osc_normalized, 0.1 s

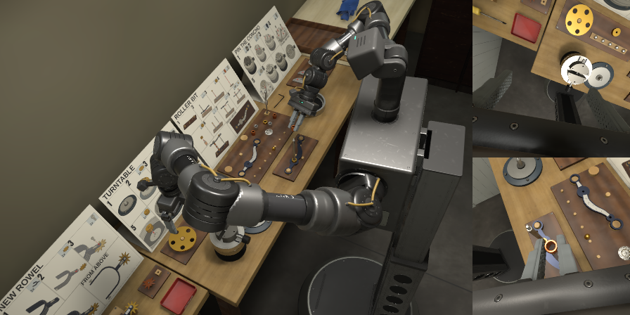R 389 -302 1027, 26 59 -77, 92 -39 1, 18. L 549 315 1230, 0 0 -100, 0 -100 0, 110. Base. Camera 34 868 2261, 32 -58 -75, -93 -36 -12

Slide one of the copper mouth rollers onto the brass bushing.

[-0.038, 0.051, 0.010, -0.005, -0.009, 0.016, 1.00, 0.000, 0.000, 0.000, 0.000, 0.000, 0.000, -1.00, 0.000, 0.000, 0.000]
